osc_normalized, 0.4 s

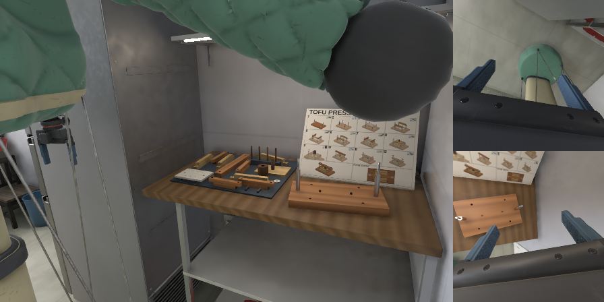R 476 -754 1199, 36 -48 -80, -5 -87 50, 110. L 366 228 965, 0 0 -100, 0 -100 0, 110. Base. Camera -425 -631 1265, 92 27 -28, 26 -96 -5

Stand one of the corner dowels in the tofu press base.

[-0.004, 0.023, -0.016, 0.065, -0.024, -0.052, -1.00, 0.000, 0.000, 0.000, 0.000, 0.000, 0.000, -1.00, 0.000, 0.000, 0.000]
